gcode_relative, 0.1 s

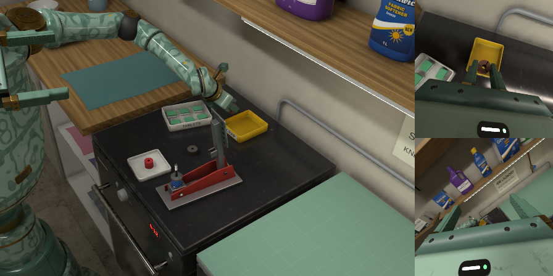R 426 -109 608, 73 68 -8, 62 -70 -37, 110. L 538 552 119, 32 59 -74, 86 -51 -3, 27. Base. Camera 878 -618 973, -26 73 -63, 94 35 1

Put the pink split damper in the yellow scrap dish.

T2 G91 G1 X5.3 Y9.6 Z-14.4 A-0.1 B-0.1 C2.4 S0.1
